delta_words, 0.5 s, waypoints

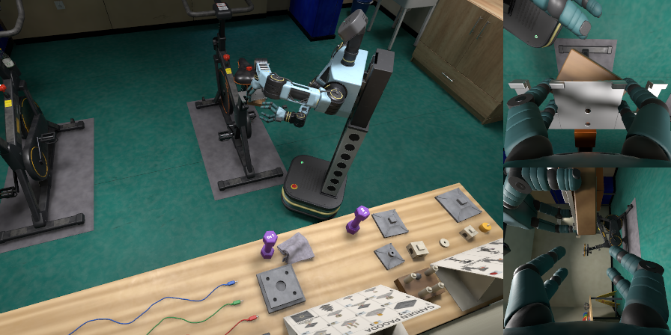R 115 1146 1341, -95 -1 30, -1 100 2, 60, tips 18 -37 131, 19 39 131, -19 38 131, -19 -38 131. L 82 1123 1436, -3 100 3, -95 -2 -31, 91, tips 20 55 131, 19 -52 132, -19 -52 132, -19 55 132. Base. Camera 1206, 3 78 62, 100 -4 0

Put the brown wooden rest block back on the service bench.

R left 8 down 2 away 35 tipaway 0 close 17t500508500i500492500m500492500r500508500 L left 1 down 10 away 3 tipaway 1 tipright 1 close 15t498473501i500539497m500540497r500457498 B500500500
